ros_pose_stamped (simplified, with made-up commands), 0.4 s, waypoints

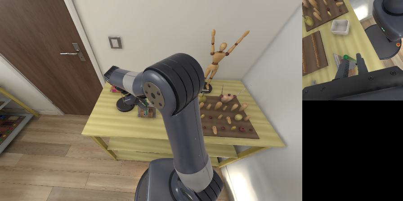R 386 215 174, -7 -58 -81, -99 13 0, 22. Base. Head 4 50. Camera 18 160 662, 64 4 -77, 7 -100 0
pose: {position: {x: 0.3857, y: 0.2152, z: 0.1741}, orientation: {x: 0.629, y: -0.715, z: 0.203, w: 0.227}}
gripper: {position: 0.0224}
base: {forward: 0.0000, left: 0.0000, turn_left: 0.000}
head: {pan: 0.070, tilt: 0.871}

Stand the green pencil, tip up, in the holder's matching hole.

pose: {position: {x: 0.3839, y: 0.2137, z: 0.1510}, orientation: {x: 0.704, y: -0.497, z: 0.415, w: 0.292}}
base: {forward: 0.0000, left: 0.0001, turn_left: 0.000}
head: {pan: 0.070, tilt: 0.868}
